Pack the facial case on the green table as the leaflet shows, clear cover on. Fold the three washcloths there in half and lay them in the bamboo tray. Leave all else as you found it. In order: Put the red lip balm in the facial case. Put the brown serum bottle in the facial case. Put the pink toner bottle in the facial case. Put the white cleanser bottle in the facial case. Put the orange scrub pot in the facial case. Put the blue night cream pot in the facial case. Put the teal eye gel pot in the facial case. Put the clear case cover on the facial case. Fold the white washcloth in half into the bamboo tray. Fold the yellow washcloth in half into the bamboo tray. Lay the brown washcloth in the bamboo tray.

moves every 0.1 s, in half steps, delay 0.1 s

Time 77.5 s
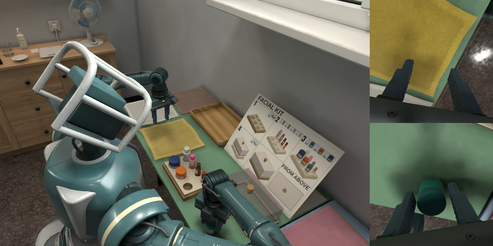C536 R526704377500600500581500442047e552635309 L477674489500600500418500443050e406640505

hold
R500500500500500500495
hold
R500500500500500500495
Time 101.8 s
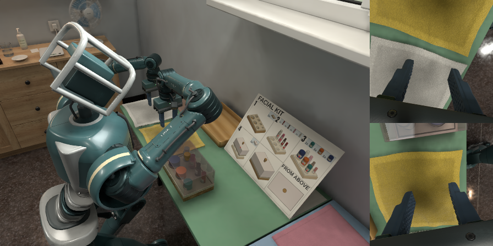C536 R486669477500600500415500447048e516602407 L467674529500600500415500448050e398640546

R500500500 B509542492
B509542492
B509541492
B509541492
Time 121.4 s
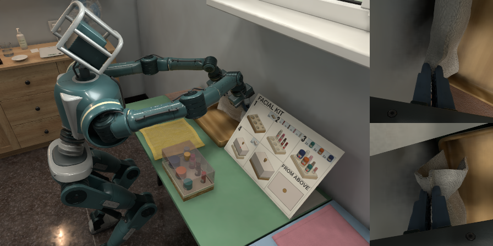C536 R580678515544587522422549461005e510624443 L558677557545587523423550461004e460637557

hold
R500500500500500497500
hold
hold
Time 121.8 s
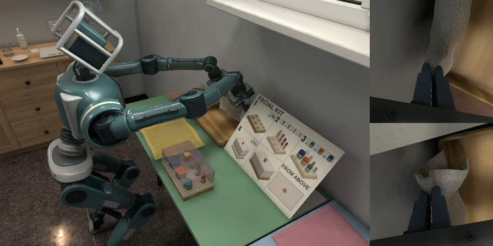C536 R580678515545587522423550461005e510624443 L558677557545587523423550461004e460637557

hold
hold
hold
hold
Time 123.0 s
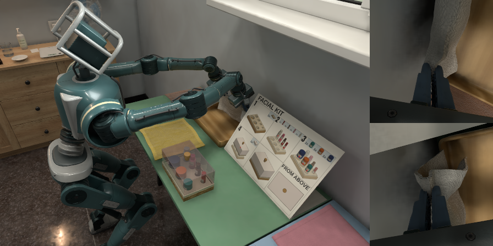C536 R580678515545587522423550461005e510624443 L558677557545587523423550461004e460637557

R502504499 L500504500
R500510500 L500510500
R499516498 L499516498
R496518498 L495518497
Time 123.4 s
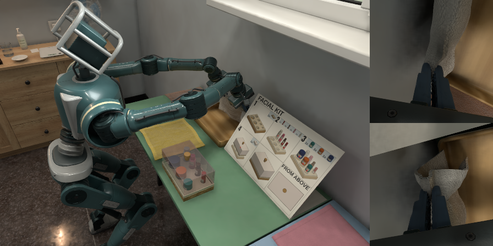C536 R580679515545587522423550461005e510625443 L558678557545587523423550461004e460638557

R491518492 L490518495
R485516492 L483514493
R481512490 L479512491
R477510488501500502500 L478510490
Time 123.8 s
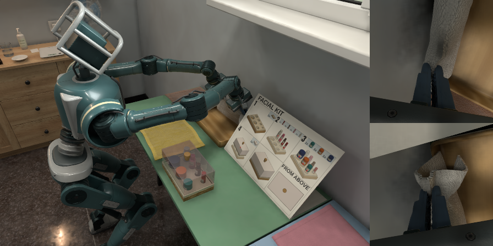C536 R577682514545587522423550461005e511625440 L555682555545586523423550461004e459640561

R477510488500500503500 L477512488
R478510487e498490486 L477512488498500501500
R478510490498500501500 L478512490
R481512490498500501500 L481512490500500503500
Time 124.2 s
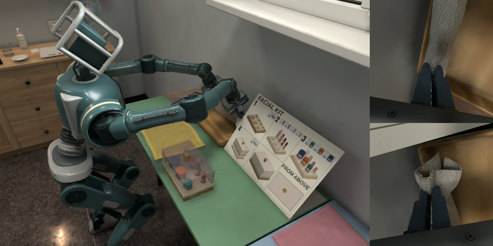C536 R573685511544587522422549461005e510624436 L550684553544587522423549461004e456641567

R482516489 L482514492500500503500e496498511
R484518490500500503500 L484516490
R482518492 L482516492498500501500
R482518492 L482518492
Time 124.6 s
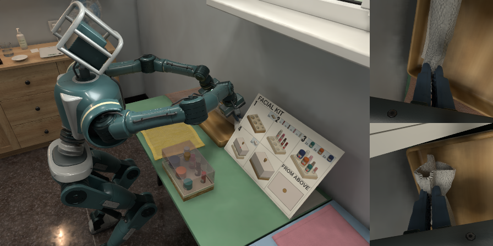C536 R569688509542588521421547460005e510624433 L547687551543588522422548460004e455642570

R484518490498500501500 L483518493
R482518492 L484518490498500501500
R482520492 L484520490
R484520490498500501500 L482520492
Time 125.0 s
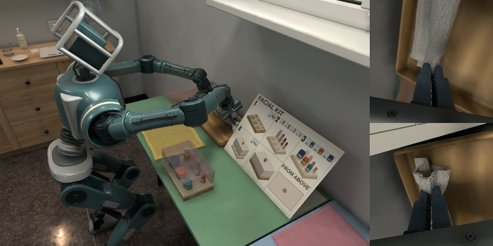C536 R565692507541589521421546460005e510624431 L543691549542588521421547460004e454643573

R484518490 L482520492501500502500
R482518492 L482518492500500503500
R482518492 L484518490
R482518492500500503500 L482518492
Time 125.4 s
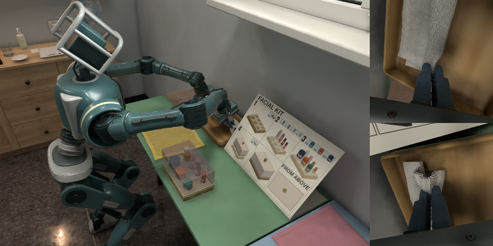C536 R561696506541589520420545460005e510625429 L539695547541589521421546460004e453645575

R484518490 L482518492498500501500
R482518492 L482516492
R482518492498500501500 L484516490
R481518490 L482518492500500503500
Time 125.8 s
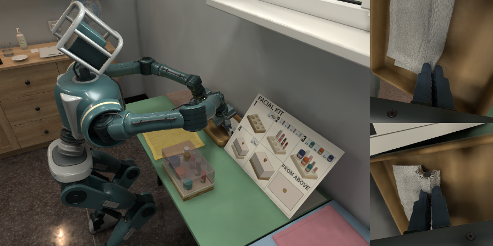C536 R558699504539590520420544460005e510626427 L536699545540589520420545459004e452647577

R482518489 L482518492
R484518490500500503500 L481518490
R485516492 L482516492
R483514493 L483514493498500501500
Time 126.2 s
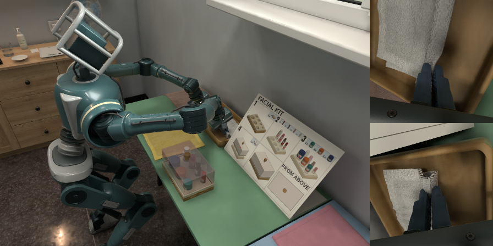C536 R554703502538591519419543459005e510627425 L532703543539590520420544459004e451649578

R488512495 L488510495
R490508495498500501500 L492508497
L496506498
R499502498
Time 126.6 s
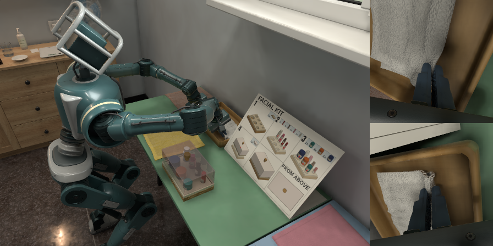C536 R552705501537591519419542459005e510627424 L530705543538590519420543459004e451650579

hold
hold
R500500500500500500510 L500500500500500500510
R500500500500500500509 L500500500500500500509
hold
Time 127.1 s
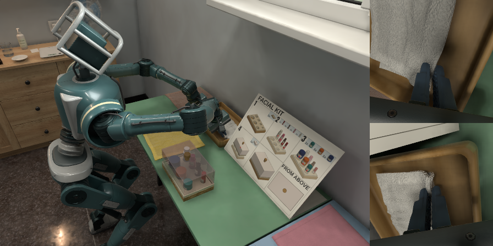C536 R552705501537591519419542459008e510627424 L530705542538590519420543459011e451651579

R500498500500500500497 L500498500
R500498500500500500493
hold
R500500500500500500507
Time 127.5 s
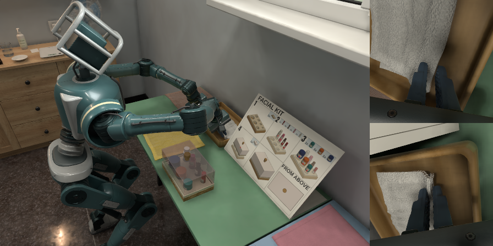C536 R552705501537591519419542459006e510627424 L530705542538590519420543459013e451650579

hold
hold
hold
R500500500500500500509 L500500500500500500509
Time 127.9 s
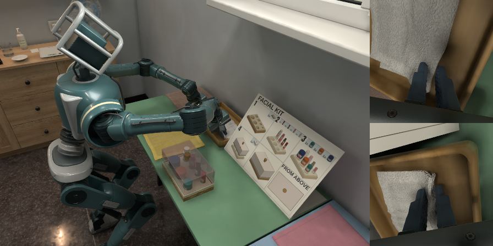C536 R552705501537591519419542459013e510627424 L530705542538590519420543459013e451650579

R500498500 L500498500
R500496500500500500507 L500496500500500500512
R500494500 L500494500
R500494500 L500494500
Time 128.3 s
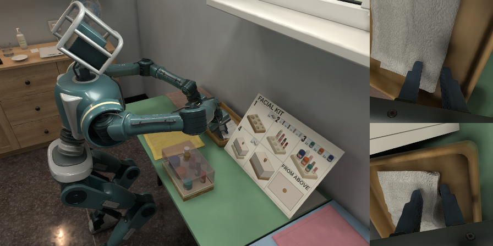C536 R552705501537591519419542459029e510627424 L530704542538590519420543459028e451650579

hold
R500498500
L500498500
hold
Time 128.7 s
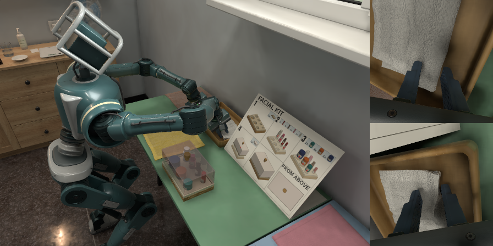C536 R552704501537591519419542459029e510627424 L530703542538590519420543459028e451650579

hold
hold
R499488498 L499488498
R496474498e495482497 L497476497500500503500e499480498
R490458495498500501500 L492460497
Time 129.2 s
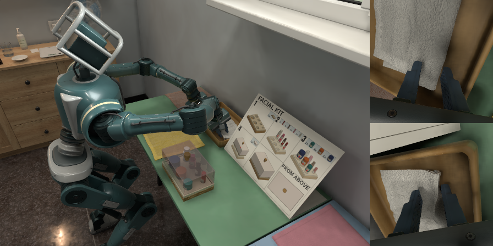C536 R552702500537591519419542459029e510626423 L529702542538590519419543459028e451649579

R483450493498500504503 L483452493498500504503
R471446488497500508500 L472448490495500507500
R459448483494500511500 L463448485494500511500
R445452479492500515500 L450452482493500514500
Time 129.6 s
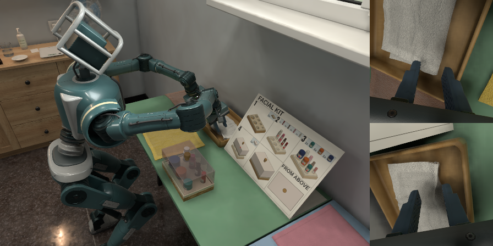C536 R547692499534593517417538458032e508621421 L525692540535592517418539458031e450644580

R438462477492500515504 L441460477495500515504
R435476477492500515500 L436474479495500515500
R435492474492500515500e490484482 L436488479492500515500e491492514
R431502473492500515500 L434500476492500515500e491496514
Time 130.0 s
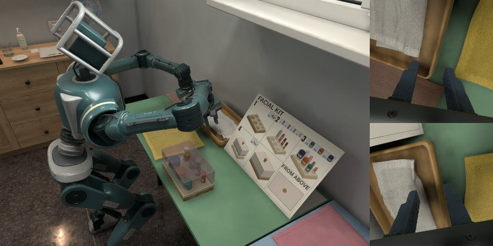C536 R534685494524596512414527457036e505617416 L513685536525596513414528457035e448640583

R428506472492500515504 L431504475492500515504
R426508469492500515500 L427508474493500517500
R427508471492500515500 L428510475493498517500
R427510471492500515500 L431512473492500515500
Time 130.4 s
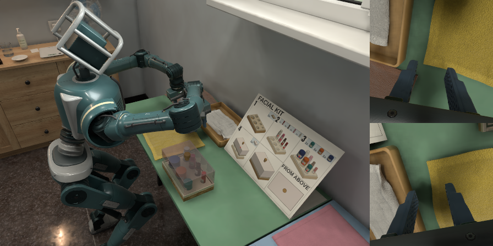C536 R519686488514599507412515456040e503616412 L498686531515599508412516455039e446641586

R433512471492500515503e494498487 L434512473492500515503
R440516473493500514500e495498488 L441516475493500514500
R448522477495500512500 L449522478495500512500
R456536480497500508500 L457536481497500508500
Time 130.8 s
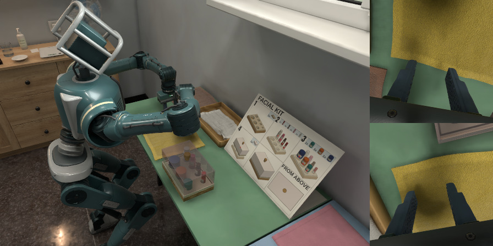C536 R506689482504600502411504455043e502616409 L485688525505600503411506455042e445644588

R464546483497500505500 L464546483497500505500
R475544487498500504500 L475542487498500504500
R484532490 L485532492498500504500
R493518495498500501500 L493516495
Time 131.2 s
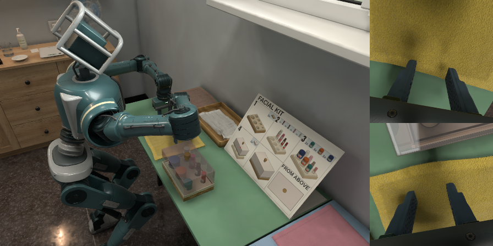C536 R499697479500600500411500455043e503619408 L479697522501600501411501454042e444649588

hold
R500500500 L500500500
hold
R500500500 L500502500
R501506502 L501506502
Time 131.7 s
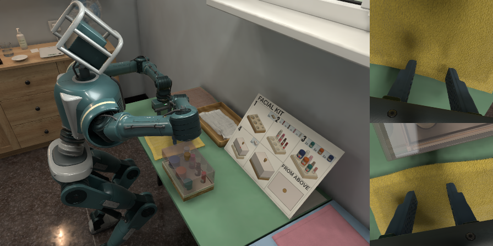C536 R498699479500600499411500455043e503620408 L478698522500600500411500455042e444650588

R501512502 L505512503
R501522502 L507520505
R501528502 L507526505
R501530502 L504530505
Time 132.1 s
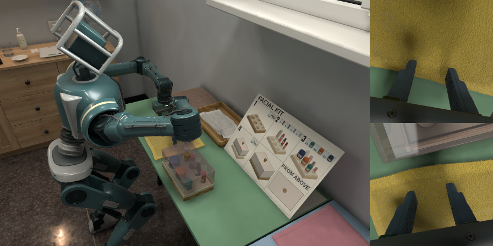C536 R499702479500600499411500455043e504621409 L479701522500600500411500455042e444652588

R500530500 L503530503
R500524500 L501526502
R500518500e502502506 L500518500
hold
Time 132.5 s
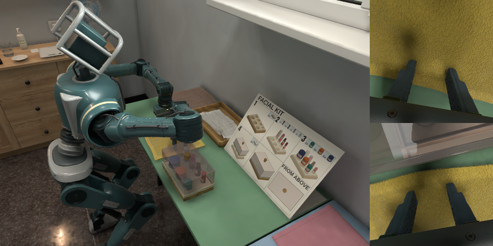C536 R499708479500600499411500455043e505624410 L480707523500600500411500455042e443655588

L500502500
L500500500
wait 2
R500504500 L500504500
R500506500 L500506500
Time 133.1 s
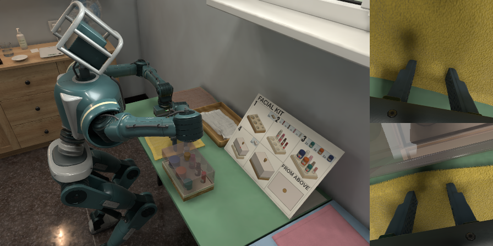C536 R499708479500600499411500455043e505623411 L479708523500600500411500455042e443655588

R500508500 L500508500
R500508500 L500508500
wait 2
R500508500
R500508500501500502493 L500508500500500500493
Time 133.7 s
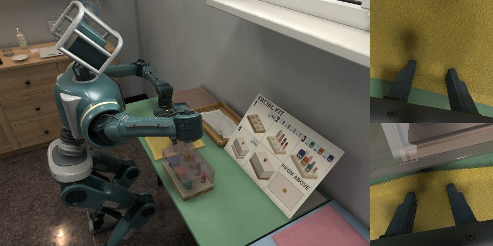C536 R499709479500600499411500455043e506624411 L479708523500600500411500455042e443656588

R500506500
L500506500
hold
R500506500498500501496 L500508500500500500496
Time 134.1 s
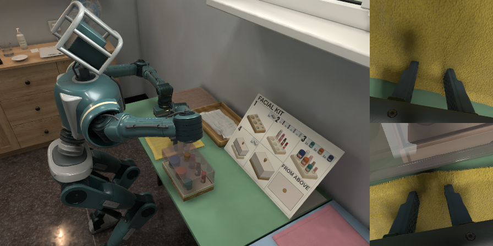C536 R499709479500600500411500455036e506624411 L479708523500600500411500455036e443656588

hold
R499506498500500500494 L501506502500500500494
R499508498500500500500
R499506498498500501495 L501506502500500500495
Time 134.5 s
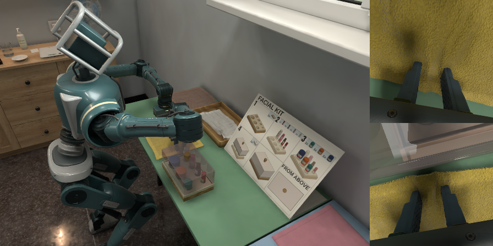C536 R499709479500600500411500455027e506624411 L479708523500600500411500455028e443656588

R499506498498500501500
R500508500500500500495 L500508500500500500494
hold
R499506498498500501494 L500506500500500500495
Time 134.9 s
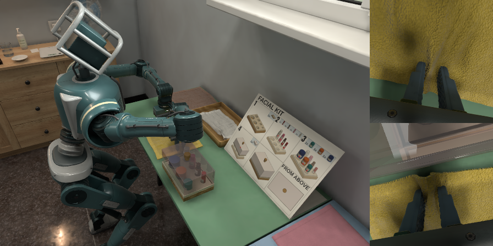C536 R499709479500600500411500455019e506624411 L479708523501600500411501455018e443656588

hold
R502508499500500500496 L501508502501500502495
hold
R499506498498500501496 L498506501500500500497
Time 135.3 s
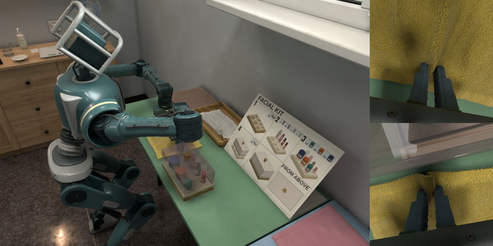C536 R499709479501600500411500455011e506624411 L479708523500600500411501455010e443656588

hold
L498508501
R497508497
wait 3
R497506497
hold
R497508497
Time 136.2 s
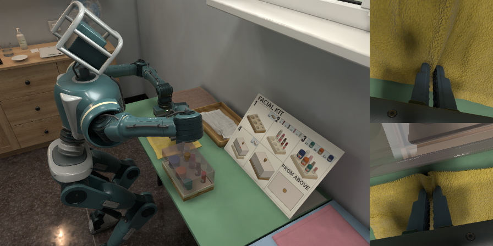C536 R499709479500600500411500455007e506624411 L480708523501600500411501455007e443656588

hold
hold
hold
hold
hold
hold
R497506497
hold
R497508497
hold
hold
hold
hold
hold
hold
hold
hold
hold
R497506497
hold
R497508497
hold
hold
hold
hold
hold
hold
hold
hold
hold
hold
hold
hold
hold
R497506497
hold
R497508497
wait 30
R497506497
hold
R497508497
hold
hold
hold
hold
hold
hold
hold
hold
hold
hold
hold
hold
hold
hold
hold
hold
hold
R497506497
hold
R497508497
hold
hold
hold
hold
hold
hold
hold
hold
R497502497 L498504501
R497498497 L498498501
R499490498501500502500 L498490501501500502500
R499482498 L497484500
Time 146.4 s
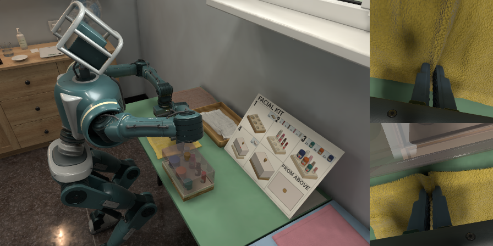C536 R499708479500600499411500455006e506624411 L479708523501600500411501455006e443656588

R499478498 L499480498
R500478500 L500478500500500503500
R500482500498500501500 L500482500
R500488500 L500488500
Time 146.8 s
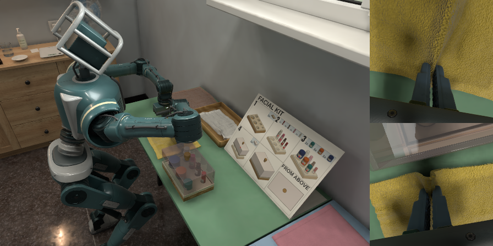C536 R499704479500600500411500455006e505623409 L479703523499600500411499455006e444654588

R501494502
L500498500
hold
hold
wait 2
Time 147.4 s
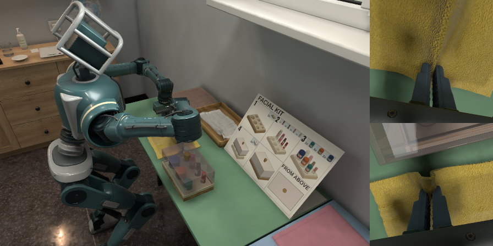C536 R499703479499600500411499455006e504622409 L479702523499600500411499455006e444653588

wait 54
R502500499500500500497 L500500500500500500497
hold
hold
hold
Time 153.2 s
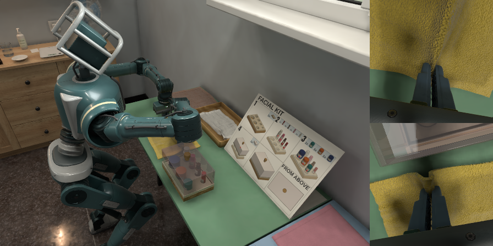C536 R499703479499600500411499455004e504622409 L479702523499600500411499455004e444653588

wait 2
R500492500 L497492500
R500484500 L497484500
R500472500 L497474500
R500466500 L500466500
R500460500 L500460500
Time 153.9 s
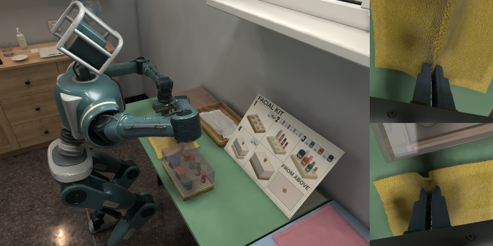C536 R499700479499600500411499455004e504621408 L479699523499600500411499455004e444652588

R500456500e489478494 L500456500
R501456502 L498456501
R503456500 L500454500
R503456500e495494494 L500456500e500458500
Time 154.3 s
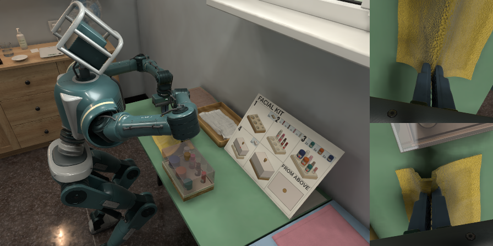C536 R499691479499600500410499455004e502617407 L479690523499600500411499455004e445647588

R504456502e492484497 L503456500e498446501
R505456503e492478499 L505458503e497452500
R508456503 L507458505
R511458504500498500500 L510456505
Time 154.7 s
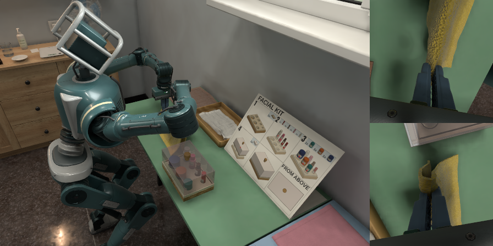C536 R500682480499600500410499456004e500614406 L479681523499600500411499455004e445638588

R512458505 L510458505e497466497
R512460505 L512460505e495456497
R511464504 L512464505e495462497
R508472503 L510470505e499474493
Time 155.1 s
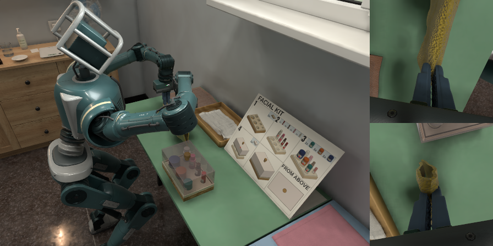C536 R502673481499600500411499455004e499611406 L481672524499600500411499455004e444631587

R508480503 L505480503
R504490502 L504490502
hold
hold
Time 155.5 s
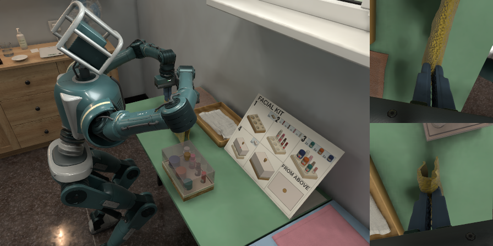C536 R504668481499600500411499455004e498610407 L483668524499600500411499455004e444628586

hold
hold
hold
hold
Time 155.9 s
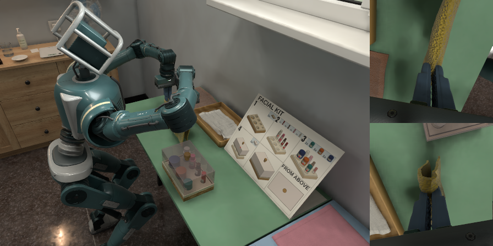C536 R504668481499600500411499455004e498610407 L483668524499600500411499455004e444627586

R511496504500500497500 L510498505503500497500
R523494509502500496500 L522494510503500495500
R537492515505500493500 L539492514505500493500
R550492520505500490500 L550490518505500490500
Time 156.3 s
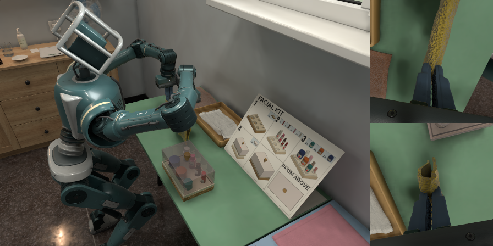C536 R506668482501600500411501455004e499610407 L485667525501600501411501455004e444627586

R558490524505500488500e504492517 L559492523506500489500
R563492527507500486500e504492520 L562492526505500488500
R565494529507500486500 L565496526507500486500
R565498526507500486500 L565498526508500485500
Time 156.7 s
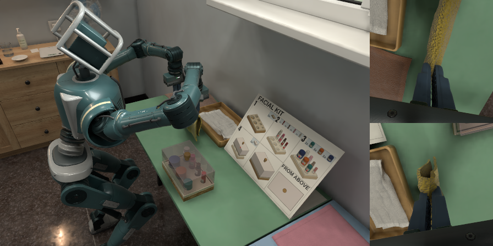C536 R517666487508600504411509455004e500609411 L496665530507600505411509455004e446626583

R565498526508500485500 L565500526508500485500
R565500526508500485500 L565500526507500483500
R566500527508500485500 L566500524507500483500
R566500527508500485500 L568500526508500485500
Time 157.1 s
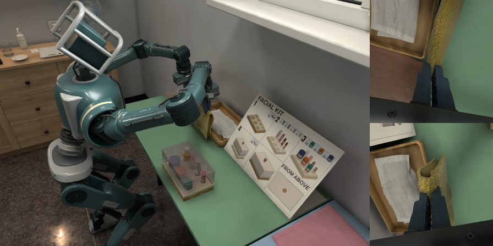C536 R531666492517598509412519456004e502610415 L510665535518598510412520456004e447626581

R566498527508500485500e506500522 L565500526507500486500e510496484
R563500527508500485500 L563502527507500486500e510498484
R563502530507500486500 L562502528507500486500e510502484
R563506530507500486500 L563508527505500488500e511504480
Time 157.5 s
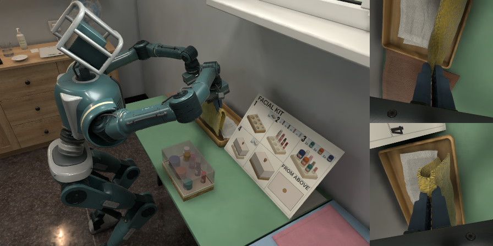C536 R545666498527595514415530457004e504611420 L523665541527595515415530457004e450626577

R563510530508500488500 L563510527505500488500e513508478
R562510528508500488500 L562510528507500486500
R562512528505500488500 L562512528507500486500
R560514530505500488500 L562514528505500488500
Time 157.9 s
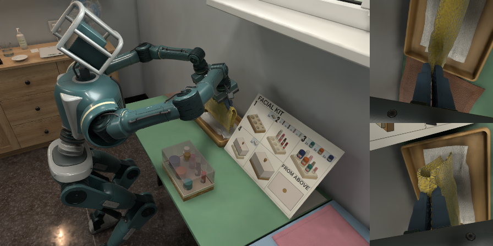C536 R558668504534592518418539459004e506614426 L536667546534592518418539458004e453628572

R559514531506500489500 L559516528505500490500
R557516530506500492500 L558518527505500490500
R553520528503500492500 L555520527503500492500
R548520525502500493500 L549522523502500493500
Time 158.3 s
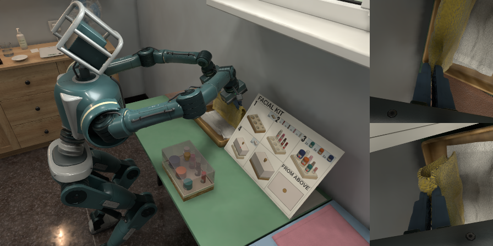C536 R570671510540589521420545460004e508618434 L549670552541589521421546460004e456631565

R538516520503500495500 L537516518503500495500
R527512513 L526512512
R514506507 L514506507
hold
